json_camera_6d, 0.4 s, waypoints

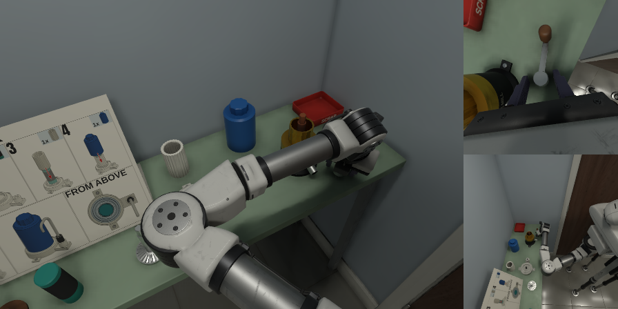R 276 31 728, 19 33 93, 86 39 -31, 48. Camera 601, -7 -68 -73
{"arm": {"position": [0.276, 0.031, 0.728], "rotation": [0.469, -0.857, 0.213, 0.864, 0.394, -0.314], "gripper": 0.048}}

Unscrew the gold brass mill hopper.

{"arm": {"position": [0.254, -0.015, 0.677], "rotation": [0.774, -0.631, 0.041, 0.578, 0.680, -0.451], "gripper": 0.053}}
